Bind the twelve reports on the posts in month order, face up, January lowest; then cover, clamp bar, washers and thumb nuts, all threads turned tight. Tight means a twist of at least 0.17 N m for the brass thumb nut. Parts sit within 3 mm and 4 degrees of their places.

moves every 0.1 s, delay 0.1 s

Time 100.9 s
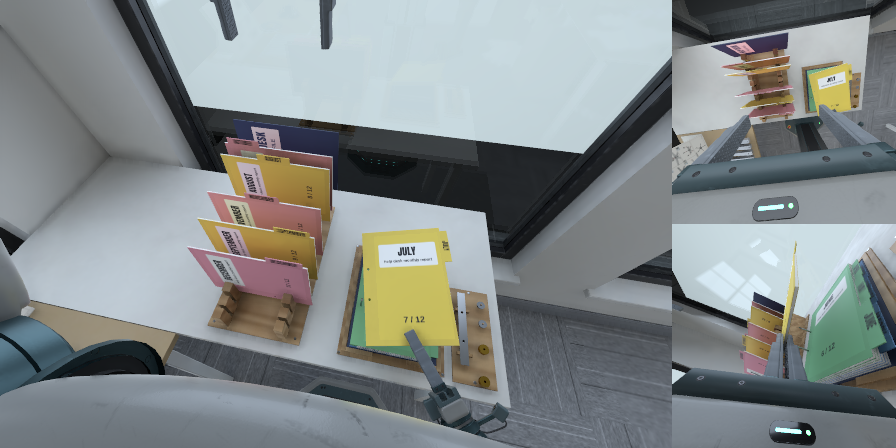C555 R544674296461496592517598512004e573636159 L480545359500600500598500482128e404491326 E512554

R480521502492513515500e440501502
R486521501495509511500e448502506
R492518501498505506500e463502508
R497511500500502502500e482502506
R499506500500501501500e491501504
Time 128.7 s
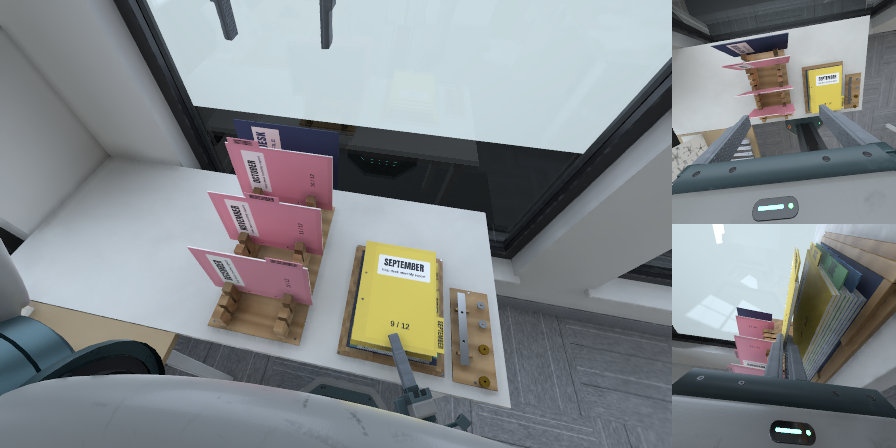C555 R537687297475500597500600500004e548638163 L480545359500600500598500482128e404491326 E512554

hold
hold
R500502499500500500500
R500506499499500499500
R500510499498500498500
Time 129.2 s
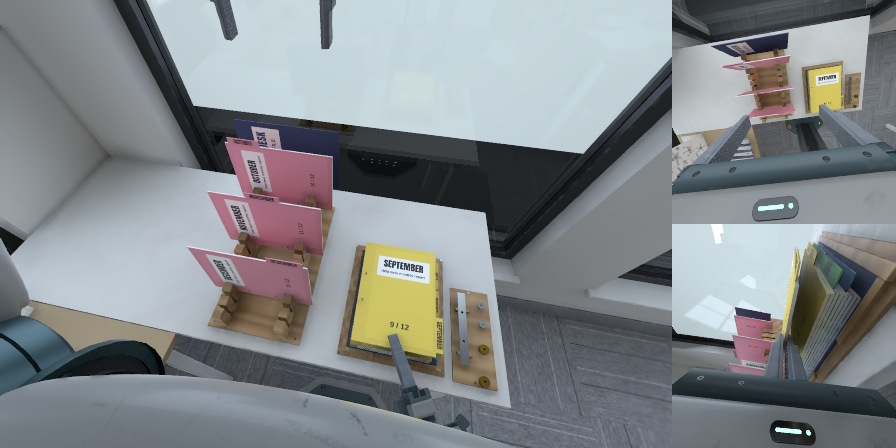C555 R537689297475500597500600500004e547638163 L480545359500600500598500482128e404491326 E512554

R500510499497500498510
hold
R501500498
R503499494500500499500
R506499488
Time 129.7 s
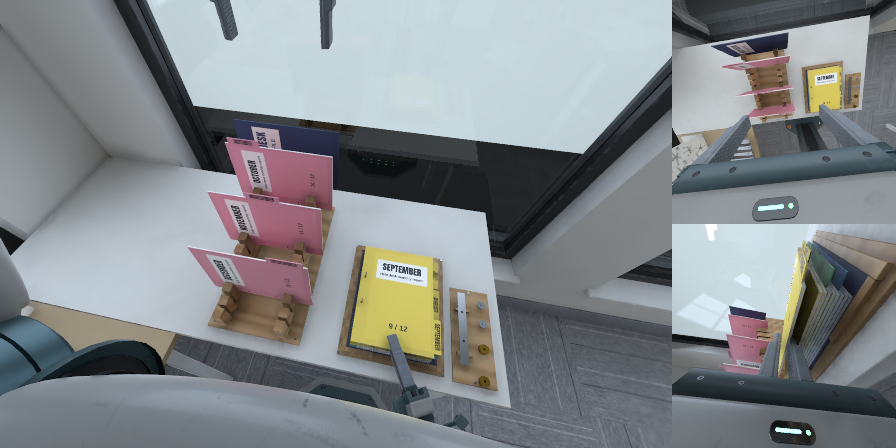C555 R537691297475504597502600497014e548638164 L480545359500600500598500482128e404491326 E512554

R511499480
R514499473
R516498469
R516498468
R516498468
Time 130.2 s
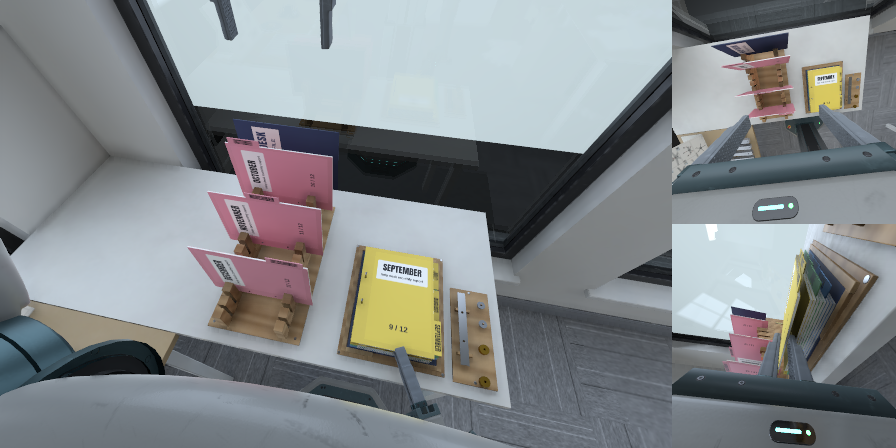C555 R542691287475504597503600496014e550633157 L480545359500600500598500482128e404491326 E512554

R514497471501500500500
R507491480502498498500
R497483491504495495500
R487473500507491490500
R481465505509488487500
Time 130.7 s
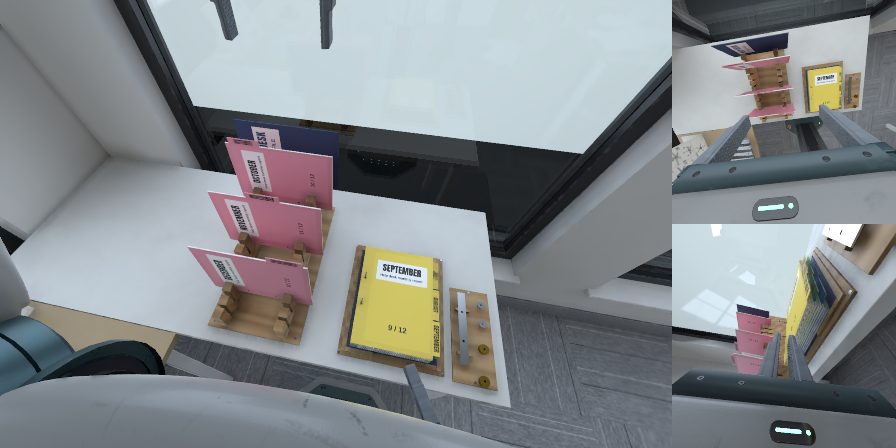C555 R545687280472503596507600499014e553630152 L480545359500600500598500482128e404491326 E512554

R479463511511485485500
R480464518511485484500
R481469526512485484500e534516516
R482472532511485484500e538521525
R483476537511484485500
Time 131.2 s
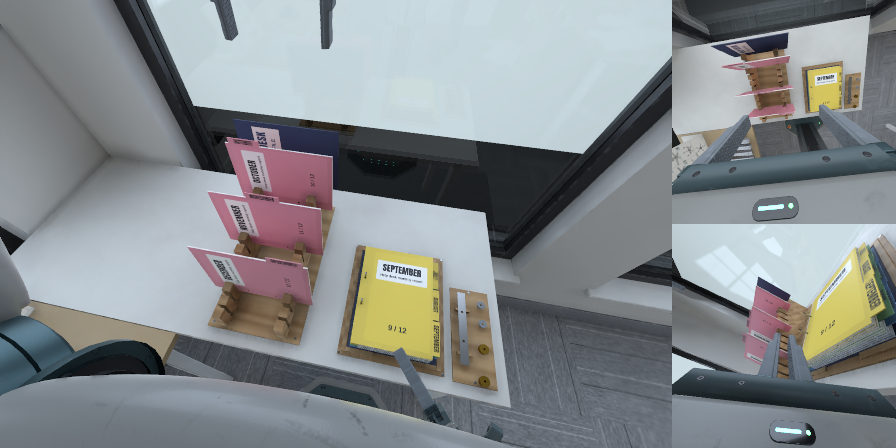C555 R535672288450496587529594521014e566633156 L480544359500600500598500482128e404491326 E512554

R485477541511485485503
R486480545511485484500
R486481547511485484500
R487483549511485484500
R487484550511485484500
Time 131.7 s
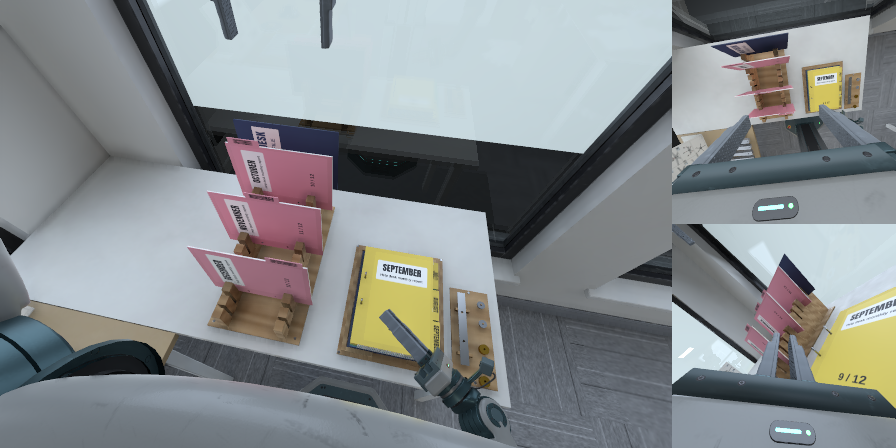C555 R529664306433496574541582541017e583642172 L480544359500600500598500482128e404491326 E512554

R488485551511485484500
R488485552511485484500
R488485552510485484503
R488485551510485484500e528503584
R489485551510485484500e522499585
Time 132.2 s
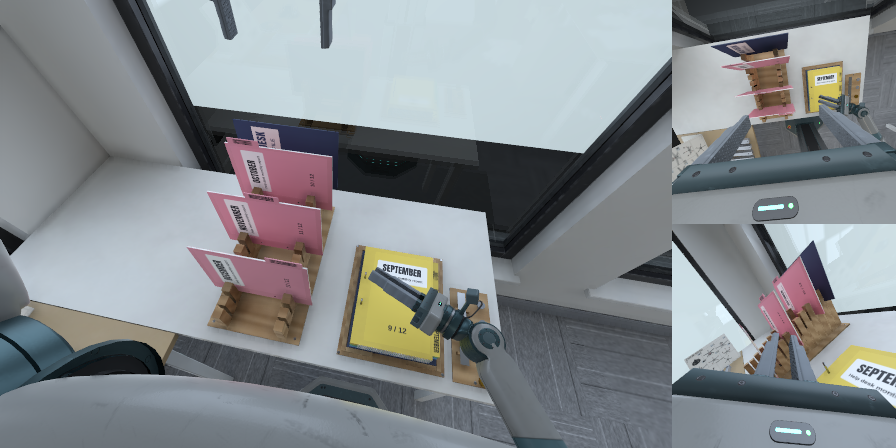C555 R523657328418503557546562563020e601649204 L480544359500600500598500482128e403491325 E512554

R489486551511485484500e515496585
R489486551511485483500e512491586
R489486551511485483500
R489486552510485483500
R490486552510485484503
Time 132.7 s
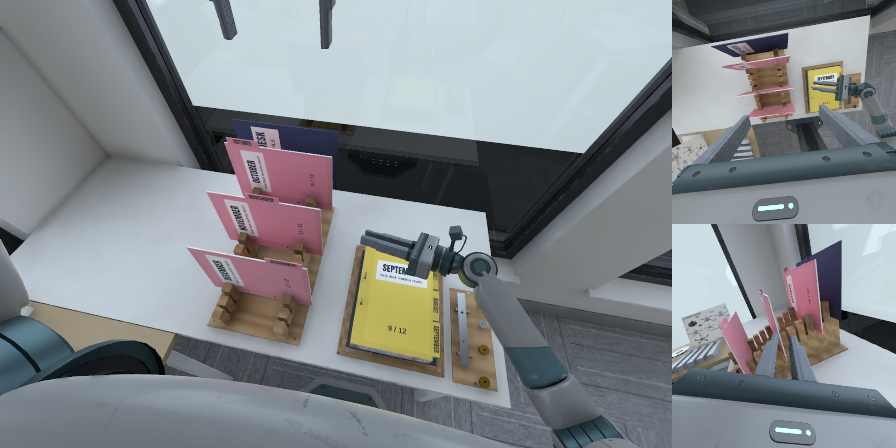C555 R517651352409517537541537583020e607646247 L480545359500600500598500482128e403491325 E512554

R489486552510485484500
R489487551511486484500
R486488551511486484500
R485489549510487484500
R481491546509488486500
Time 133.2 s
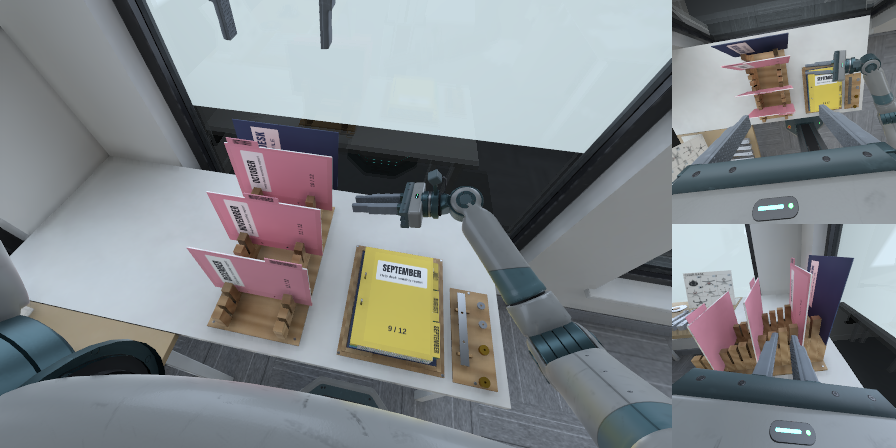C555 R512647373408531522528517594023e604636274 L480545358500600500598500482128e403491325 E512554

R479494540508490488500
R478498528505493492500
R481500515503496495500
R488501506
R493500501
